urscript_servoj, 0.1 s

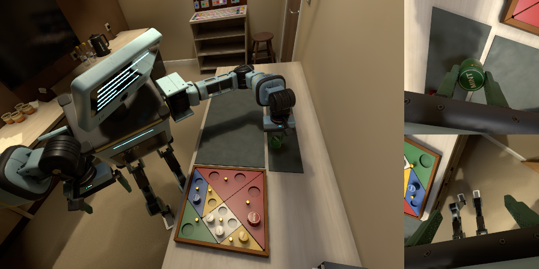R joints 154 35 -88 109 122 -100 78, 413 -128 274, 0 0 -100, 0 -100 0, 110. L joints 115 84 -72 102 92 -101 -18, 438 512 114, 0 0 -100, -60 -80 0, 42. Torso joints 329. Base. Camera 829 62 767, -67 23 -70, 48 86 -17
servoj([2.6894, 0.6041, -1.5401, 1.9054, 2.1225, -1.7368, 1.3574]) # right
rq_move(0) # right
servoj([2.0075, 1.4627, -1.2519, 1.7865, 1.5973, -1.7579, -0.3146]) # left
rq_move(157) # left
set_torso([0.329])
set_base([0.000, 0.000, 0.0000])

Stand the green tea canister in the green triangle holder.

servoj([2.6900, 0.6041, -1.5391, 1.9047, 2.1228, -1.7374, 1.3572]) # right
servoj([2.0263, 1.3886, -1.2630, 1.8736, 1.6152, -1.7629, -0.1525]) # left
rq_move(177) # left
set_base([0.000, 0.000, 0.0001])
